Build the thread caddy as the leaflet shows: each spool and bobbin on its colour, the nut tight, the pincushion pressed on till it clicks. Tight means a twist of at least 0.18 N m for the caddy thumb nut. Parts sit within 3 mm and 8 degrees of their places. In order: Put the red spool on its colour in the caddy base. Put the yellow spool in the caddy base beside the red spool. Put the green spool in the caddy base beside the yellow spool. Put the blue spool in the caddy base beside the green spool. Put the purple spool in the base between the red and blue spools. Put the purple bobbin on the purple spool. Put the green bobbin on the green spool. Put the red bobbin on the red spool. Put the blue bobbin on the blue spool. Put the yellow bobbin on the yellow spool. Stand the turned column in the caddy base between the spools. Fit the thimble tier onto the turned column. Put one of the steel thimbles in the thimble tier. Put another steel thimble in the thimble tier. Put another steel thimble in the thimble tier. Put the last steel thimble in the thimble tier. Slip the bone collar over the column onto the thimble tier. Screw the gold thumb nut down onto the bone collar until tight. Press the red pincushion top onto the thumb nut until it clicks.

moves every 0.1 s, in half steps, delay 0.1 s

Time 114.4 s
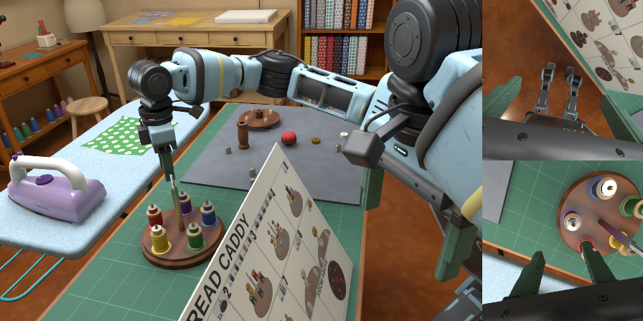C531 R455617438500600500535500407052e521578479 L542578329500600500466500594110e563557264

R553504598500494500500
R553504598503494499500
R553502598501494498500
R552500600501494498500
R552496601500496500500
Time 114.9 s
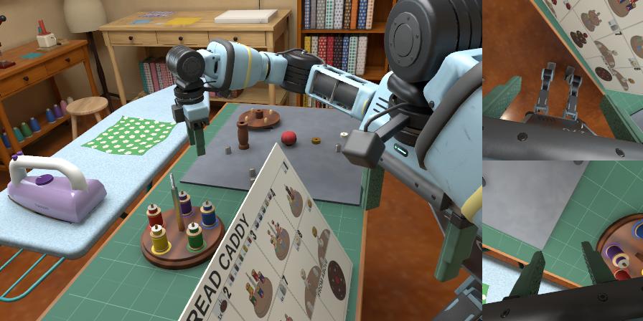C531 R469618465500600500541500409052e539584495 L542578329500600500466500594110e563557264

R553494598
R553494598501498498500
R553494598
R553496598
R554504596
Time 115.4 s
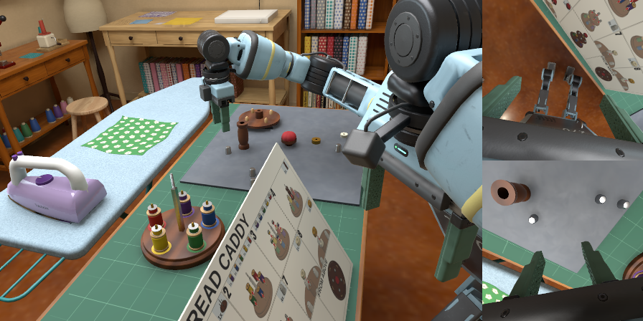C531 R483616492500600500543500410052e555592504 L542578329500600500466500594110e563557264

R552514591e552522516
R539524570e545516513
R526530546e534512508
R512522523
hold
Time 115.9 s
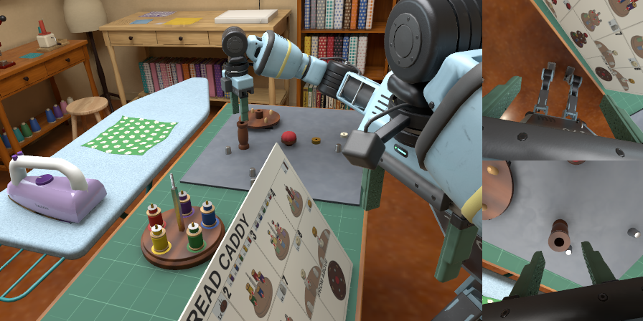C531 R494622511500600500543500410052e564596507 L542578329500600500466500594110e563557264

hold
hold
R501512498
R501524498501500503500
R501528498
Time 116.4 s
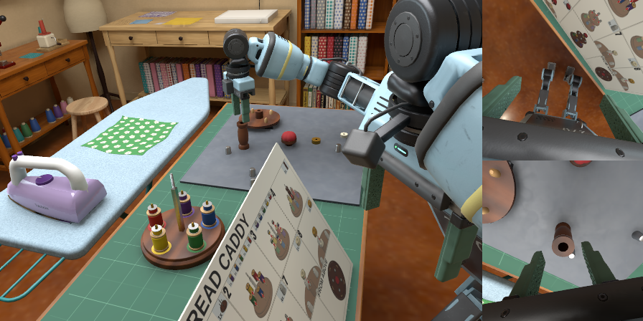C531 R494624511500600500543500410052e566597507 L542578329500600500466500594110e563557264

R500524500
R500520500
R500514500
R500508500
hold
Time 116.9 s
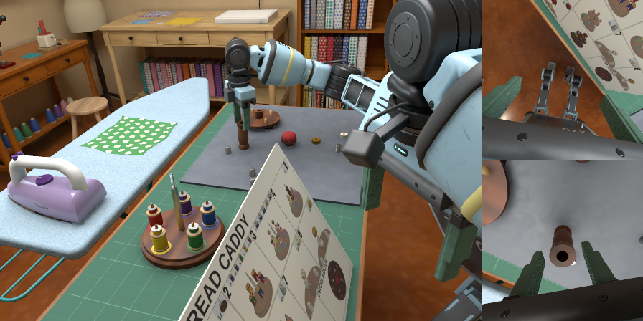C531 R494629511499600500543501410052e567598507 L542578329500600500466500594110e563557264

hold
R500500500500500500474
hold
hold
hold
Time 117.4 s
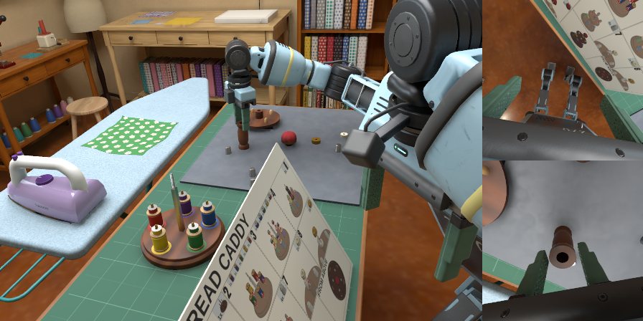C531 R494629511499600500543501410032e567598507 L542578329500600500466500594110e563557264

hold
hold
R500482500499500497493
R500462500499500497504
R501450498
R498448495e483482499
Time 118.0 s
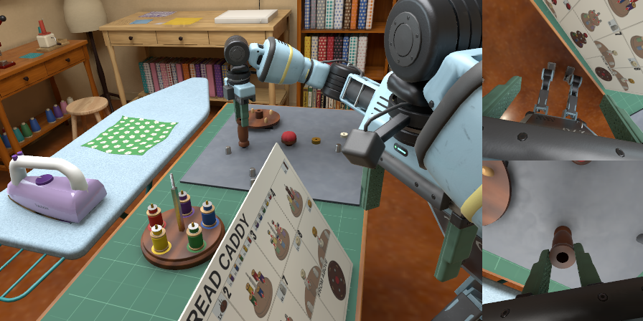C531 R494624511500600500543500410032e565597507 L541578329500600500466500594110e563557264

R488458477e482480496
R476474455e474482495
R463484429e463482490
R456488411e454482486
R452492405e451480483
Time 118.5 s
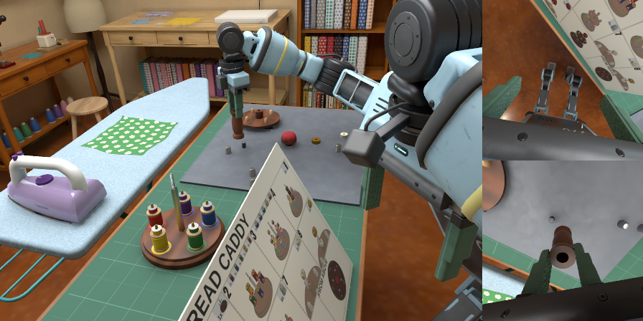C531 R488615499500600500543500410032e556591504 L542578329500600500466500594110e563557264

R451494402e446480478
R451494402
R453490403
R462480409
R471468413
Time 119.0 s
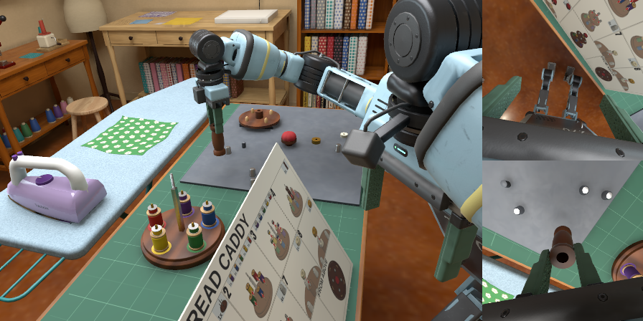C531 R475613473501600500543500410032e541585497 L541578329500600500466500594110e563557264

R476456415e446480463
R475446413e449470458
R473444412e453450453
R472440414e458434447
R475438417e466428443
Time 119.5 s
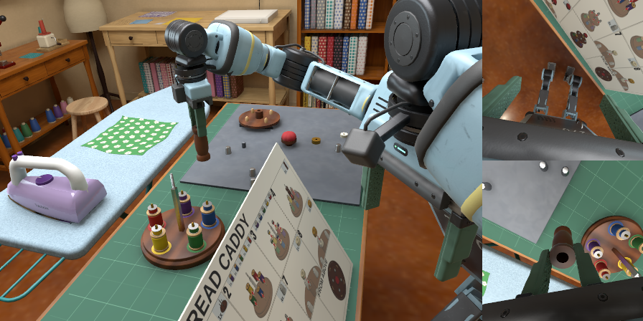C531 R468600449501600500543500410032e527574484 L541578329500600500466500594110e563557264

R477434418e471422437
R478432416e478418431
R479438414e481422424
R477454413e484432421
R477476418e482454427
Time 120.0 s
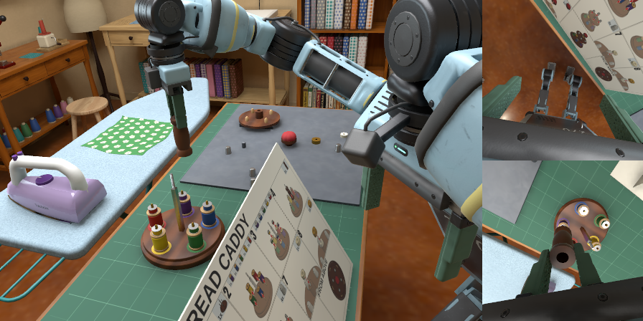C531 R462583425501600500543500410032e521553464 L542578329500600500466500594110e563557264

R483500435
R487520459
R493518482
hold
hold
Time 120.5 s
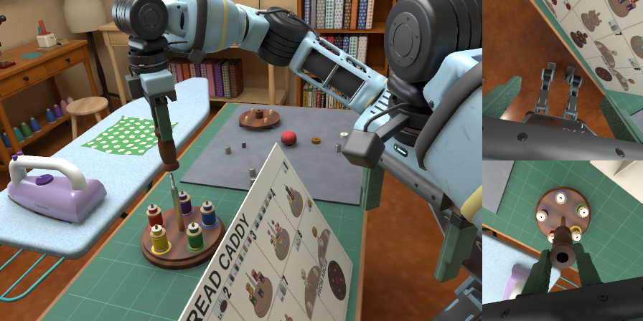C531 R459584413500600500543500410032e518551457 L541578329500600500466500594110e563557264

hold
R498510499
R496522498
R497522501
R499518502
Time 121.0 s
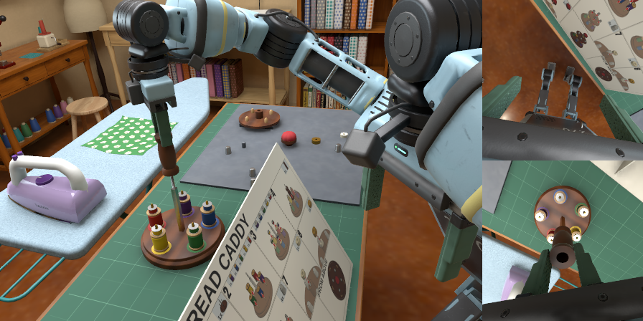C531 R458587413500600500543500410032e518552457 L541578329500600500466500594110e563557264

R500522500
R500530500
R500532500
R500528500
R500522500
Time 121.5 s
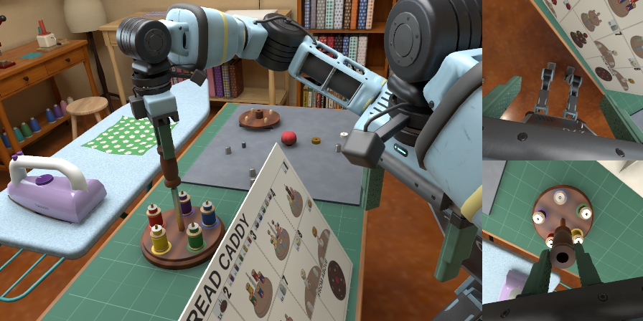C531 R458594413500600500543500410032e518555460 L541578329500600500466500594110e563557264

R500518500
R500524500
R500534500
R500546500
R500552500
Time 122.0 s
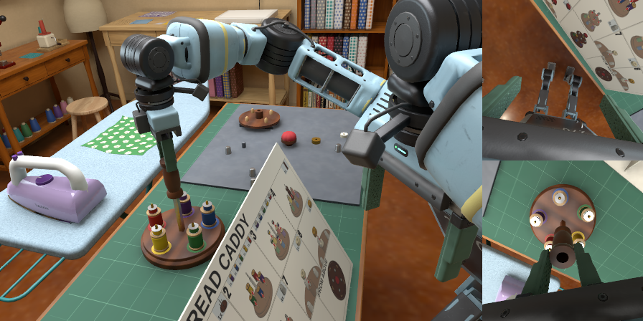C531 R458603413500600500543500410032e517558462 L542578329500600500466500594110e563557264

R501552498
R501552498
R500554500
R500552500
R500548500e496524509
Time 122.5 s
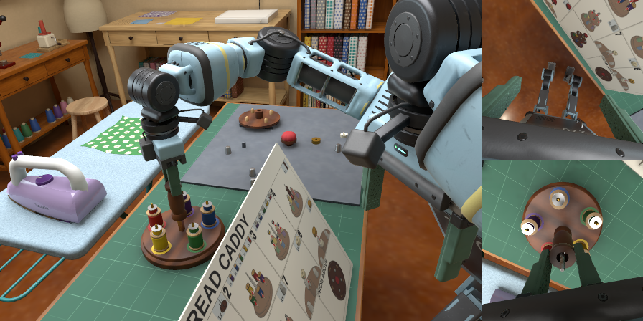C531 R459618413500600500543500410032e516563464 L542578329500600500466500594110e563557264

R500540500
R500530500
R500518500
R500510500
hold
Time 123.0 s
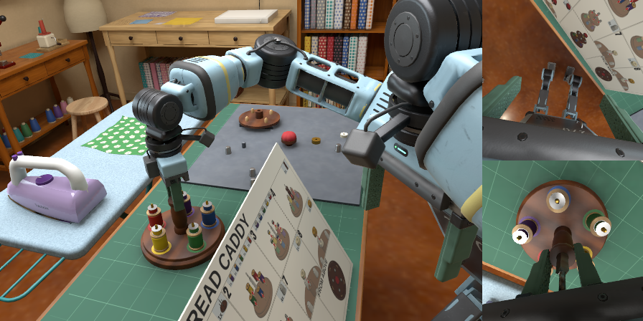C531 R459625413500600500543500410032e515566465 L542578329500600500466500594110e563557264

hold
R500500500500500500515
hold
hold
hold
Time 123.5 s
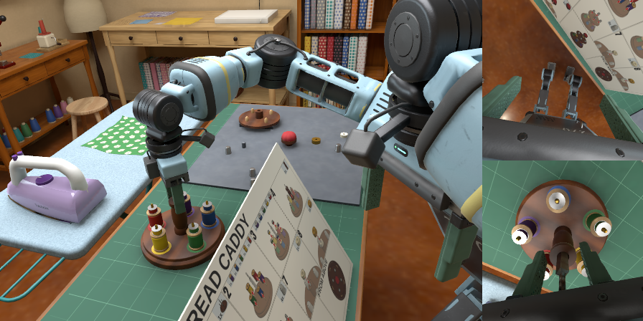C531 R459625413500600500543500410047e515566465 L542578329500600500466500594110e563557264

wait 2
R500482500501500503500
R503466503501498503500
R516458514500496500500
R530462531500494500500
R542472558500492500500
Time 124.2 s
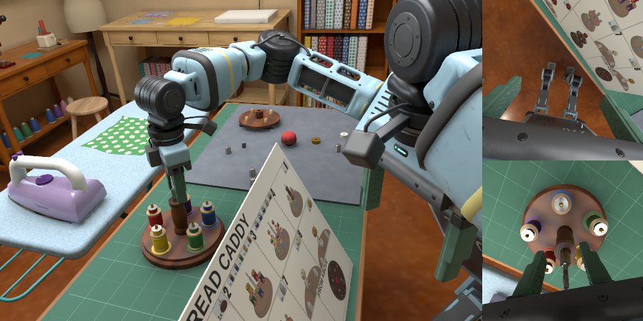C531 R462617416499600500545501411047e519564469 L541578329500600500466500594110e563557264

R549484583501494498500
R545496596
R538504602
R533508604500502500500
R530510605
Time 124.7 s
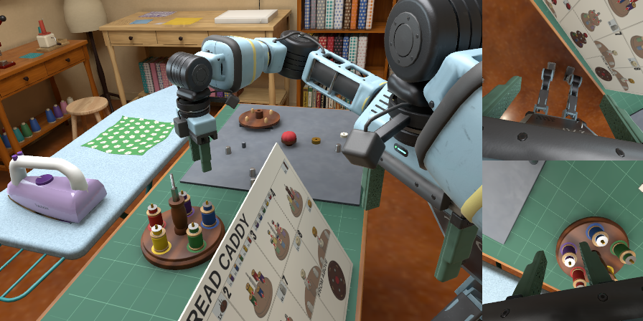C531 R473616442499600500547500412047e533572489 L542578329500600500466500594110e563557264

R530510605501504498500
R528510604
R528510604502504501500
R530510605502504501500
R533510604
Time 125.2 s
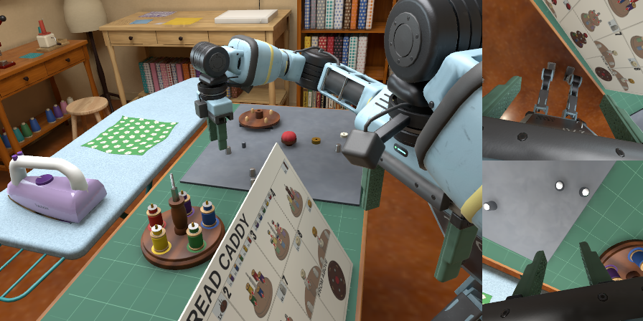C531 R481618470499600500545500410047e548587501 L542578329500600500466500594110e563557264

R533508604501502498500
R533508600e537540516
R531506592e538528512
R532506595e540514513
R533504600e543506512
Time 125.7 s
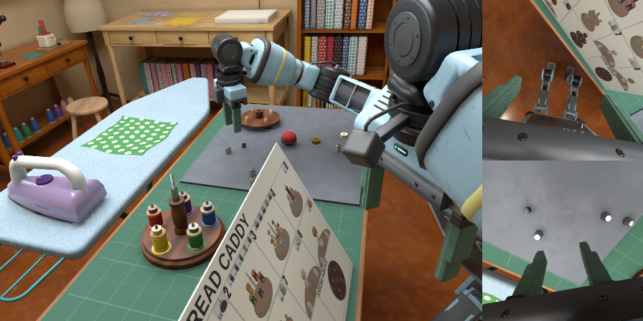C531 R489620497499600499544500410047e559598505 L542578329500600500466500594110e563557264

R534506602e539500511
R531504603502502501500e532500507
R531504603e522500505
R531506603
R531510603
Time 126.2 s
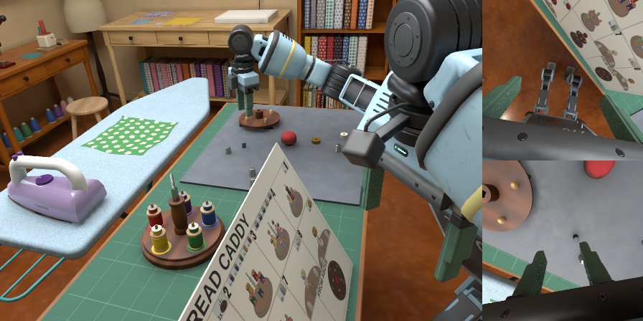C531 R498622525499600500543500410047e566598507 L542578329500600500466500594110e563557264

R529512602
R530518601
R529526598
R522534580
R514536552
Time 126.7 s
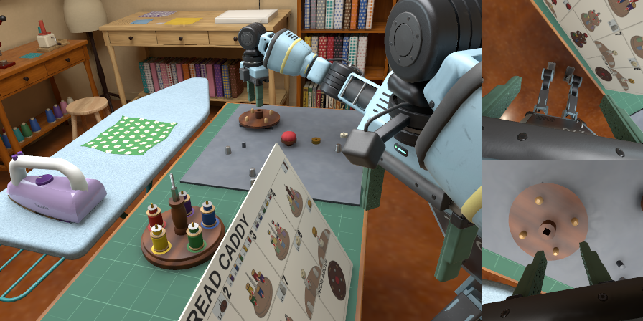C531 R506628551499600500543500410047e565597507 L542578329500600500466500594110e563557264

R507526529
hold
hold
R498500499
hold
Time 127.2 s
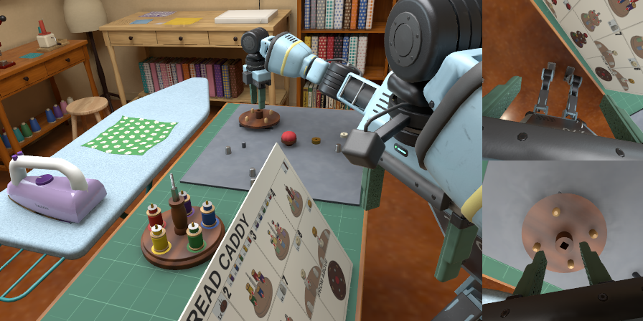C531 R507631555499600501543501410047e564597506 L542578329500600500466500594110e563557264

hold
R498502499
hold
hold
R503516499498500499500
R505530498
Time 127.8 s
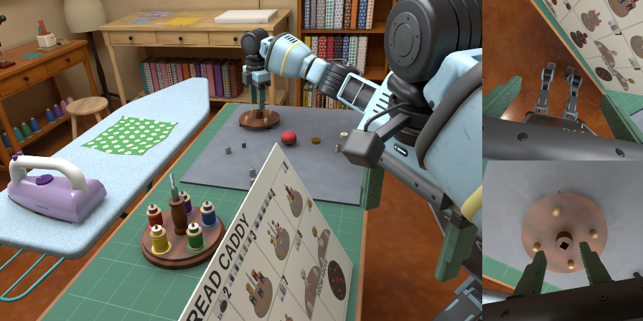C531 R507632555499600501543501410047e564597506 L542578329500600500466500594110e563557264

R505534498498500499500
R503530499
R500526500
R500518500
R500510500
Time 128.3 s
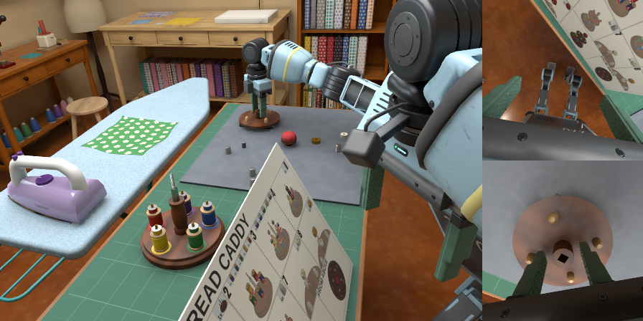C531 R508640554500600499543499410047e566599507 L542578329500600500466500594110e563557264

hold
hold
R500500500500500500474
hold
hold
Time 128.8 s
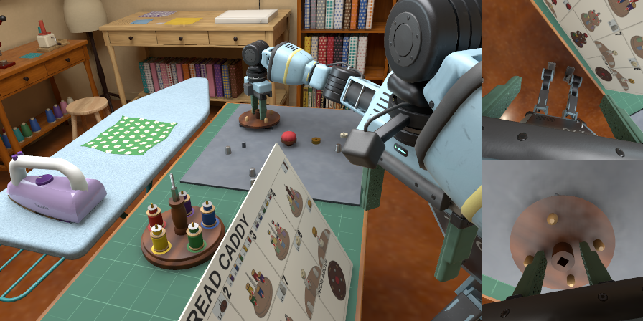C531 R508641554500600499543499410035e566600507 L542578329500600500466500594110e563557264

hold
hold
R500500500500500500492
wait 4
R502498501
hold
hold
hold
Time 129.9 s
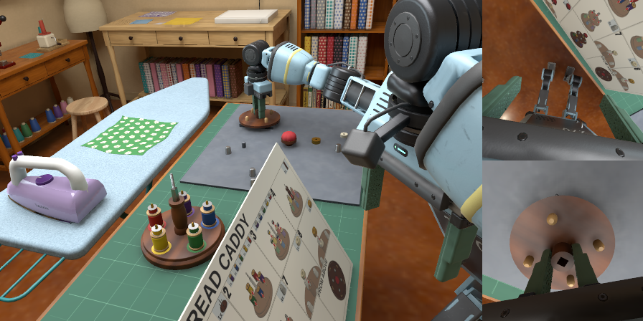C531 R508641555500600499543499410027e567600507 L542578329500600500466500594110e563557264

R500482500501500498500
R499466497
R493462482e502488501
R484464462502500501500
R473466438
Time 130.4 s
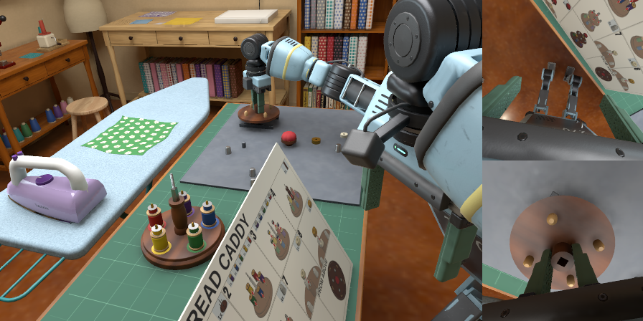C531 R506634551500600501543500410027e567598507 L542578329500600500466500594110e563557264

R463466420
R461468411
R459470405
R459474405
R457474405
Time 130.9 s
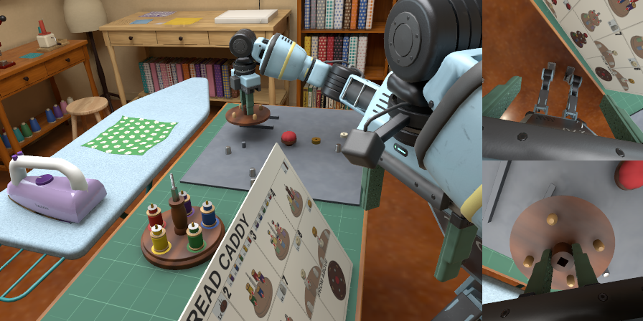C531 R496625527500600501543501410027e565598507 L542578329500600500466500594110e563557264

R457474405
R457474405
R457474405
R457474405
R459474405
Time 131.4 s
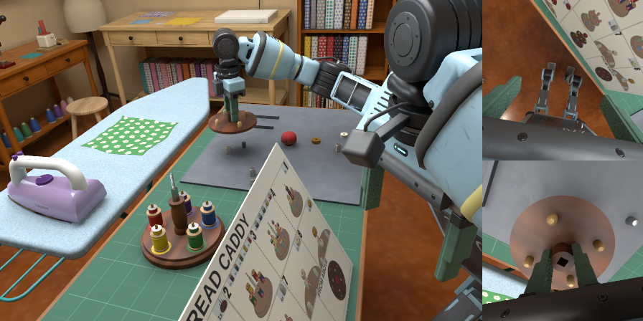C531 R485618500500600501543500410027e555593504 L542578329500600500466500594110e563557264

R459474405
R459472405
R460468408
R462464409
R463460410
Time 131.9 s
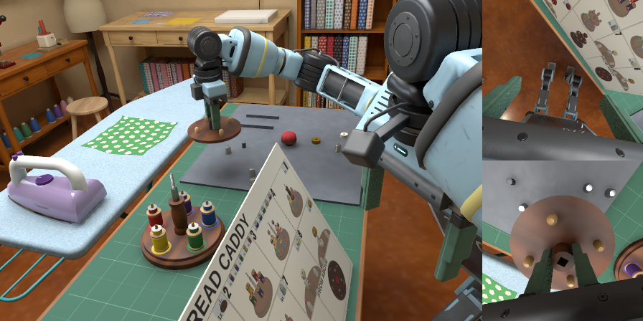C531 R474610475500600500543500410027e542584497 L541578329500600500466500594110e563557264

R464458408e442464457
R464458408
R464458408e452452450
R464458412e458438447
R471466426e469442451
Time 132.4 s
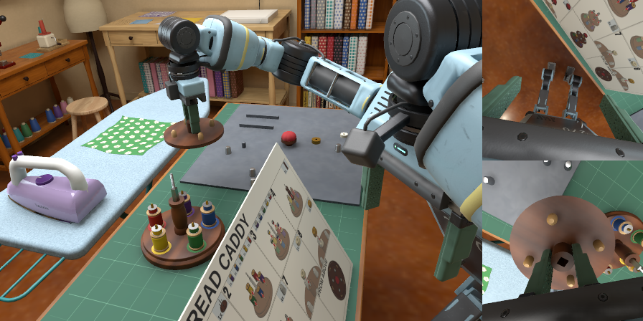C531 R464599449501600500543500410027e528571484 L541577329500600500466500594110e563557264

R478476445e479450458
R487488470
R495496491
R500500500
hold
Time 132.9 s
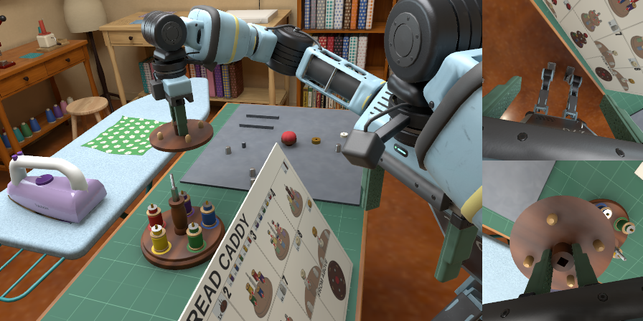C531 R461596442500600500543500410027e525564478 L542578329500600500466500594110e563557264

R502498496
R498496479
R495496461
R494494440
R493494431
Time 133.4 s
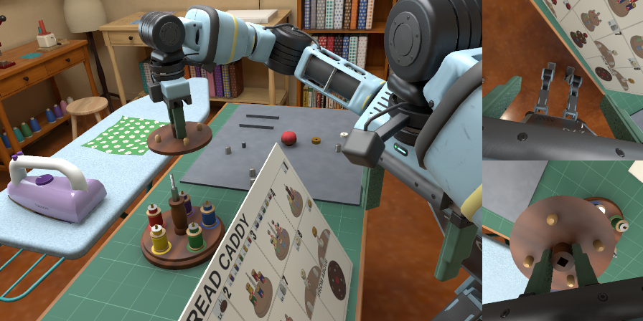C531 R461595434500600500543500410027e523562474 L542578329500600500466500594110e563557264

R494496438
R495500447
R494506445
R494510438
R495516447
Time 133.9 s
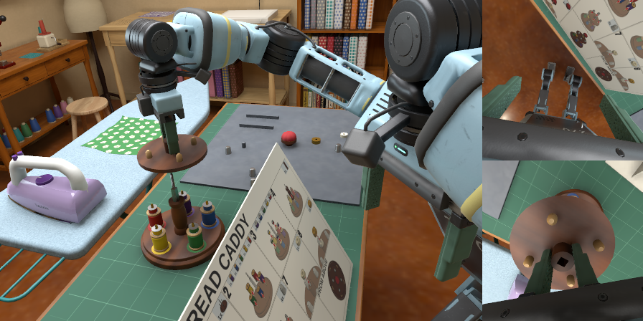C531 R459596417500600500543500410027e518559464 L542578329500600500466500594110e563557264

R496520465
R498526486
R499526497
R500522500
R500520500
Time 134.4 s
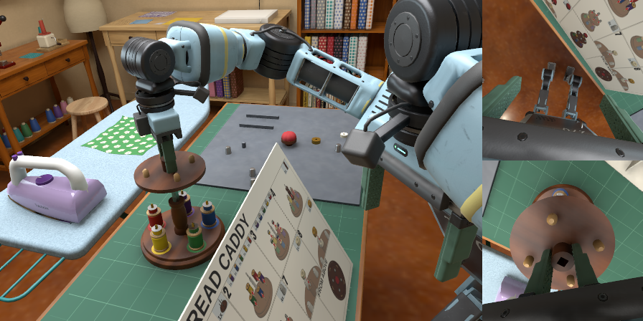C531 R459602413500600500543500410027e516560462 L541578329500600500466500594110e563557264

R500526500
R500530500e495518507
R502528501
R502522501
hold
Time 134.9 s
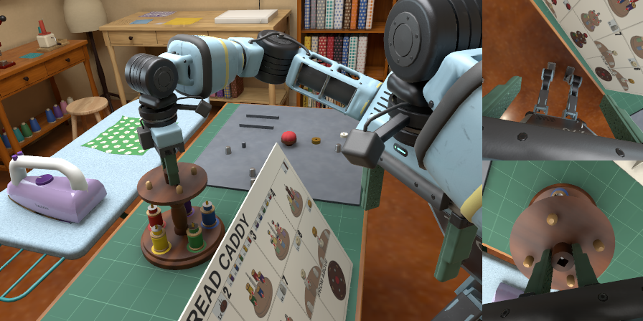C531 R459610413500600500543500410027e516564464 L541578329500600500466500594110e563557264

R500502500
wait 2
R500504500
R498510499
R500518500
R500522500
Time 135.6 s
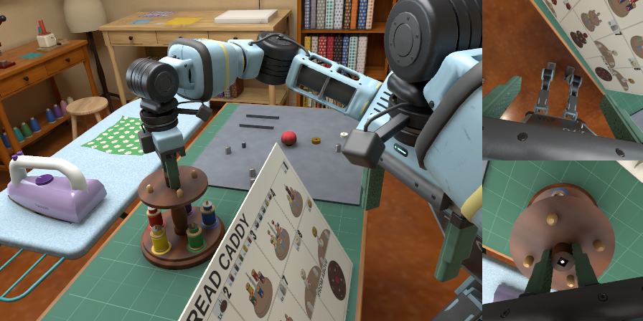C531 R459611413500600500543500410027e515565464 L542578329500600500466500594110e563557264

R500526500
R500526500
R500522500
R500516500
R500510500
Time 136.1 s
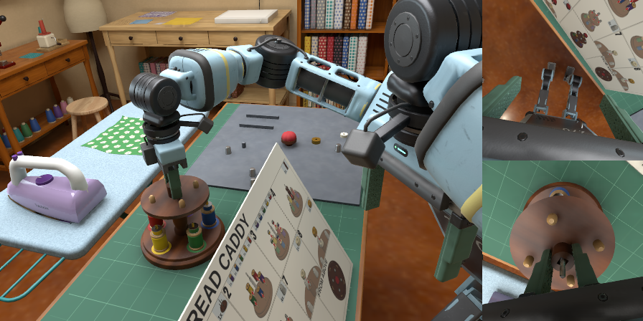C531 R459618413500600500543500410027e515567465 L542578329500600500466500594110e563557264

hold
hold
R500502500500500500515
R500502500500500500514
hold
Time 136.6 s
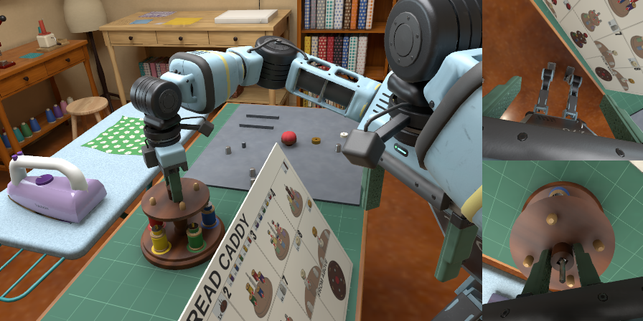C531 R459619413500600500543500410041e515567465 L542578329500600500466500594110e563557264

hold
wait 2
R500482500
R502464501
R507458505
R518462514
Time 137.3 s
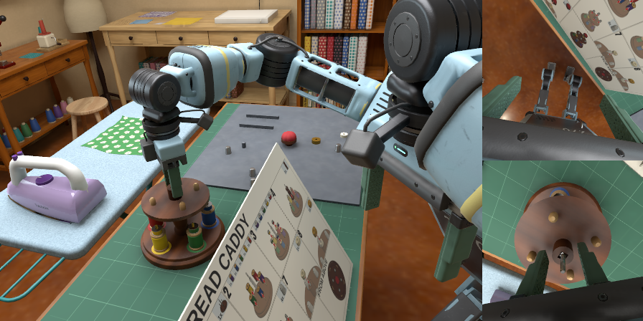C531 R459613413500600500543500410041e516565465 L542578329500600500466500594110e563557264

R542476534
R564488552e544516570
R577500562
R582508567500500500500
R585516566
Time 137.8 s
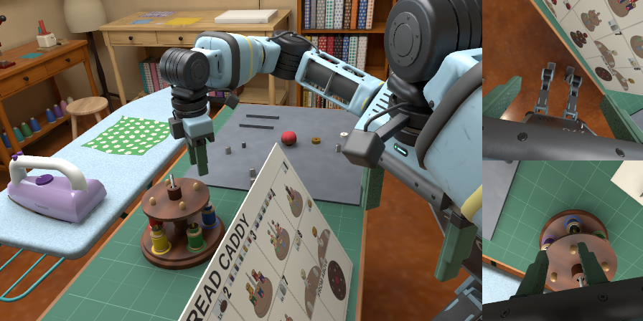C531 R476610427499600500543500410041e528569483 L542578329500600500466500594110e563557264

R587518567
R584520568
R584520568
R584524568
R583524565
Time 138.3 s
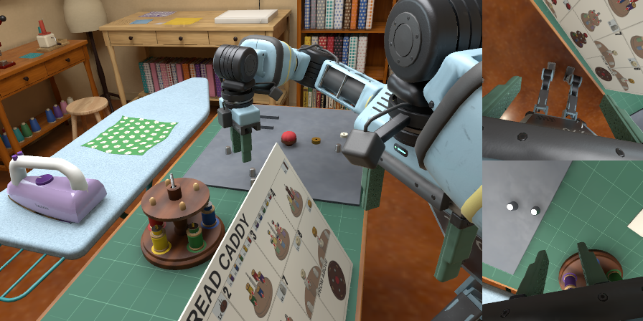C531 R499616445499600499543500410041e547586500 L542578329500600500466500594110e563557264

R573522558
R561520549e561556520
R557520545e570534520
R568520554e590520518
R579522563e614520515
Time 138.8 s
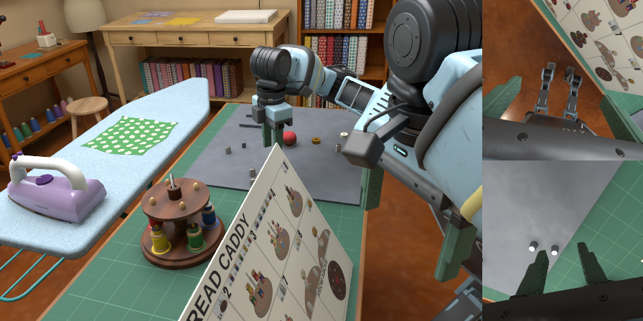C531 R517621460500600500543500410041e568600507 L541578329500600500466500594110e563557264

R583524565e628518508
R583526565e634510498
R583526565e642494486
R583524565e645482474
R583524565e642478460
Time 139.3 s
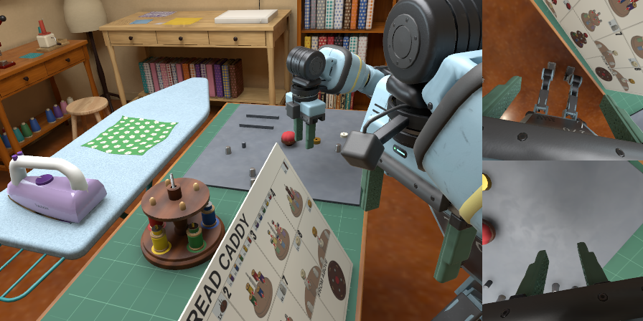C531 R539628478499600500543500410041e606601506 L542577329500600500466500594110e563557264

R583528565e627484449
R581528564
R580530561501500498495
R563530550
R545526537
